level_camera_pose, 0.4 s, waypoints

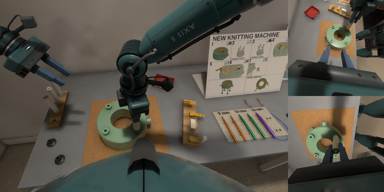R -29 376 246, -4 100 -1, 30 0 -95, 19. L -251 289 330, 64 77 -1, -1 -1 -100, 35. Base. Head 0 49. Camera 552, 0 75 66, 100 0 0
R493594312496600499530500405019 L437572333564577499499499400035 B500500500 E500500

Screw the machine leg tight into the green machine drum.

R493594312496600499530500405034
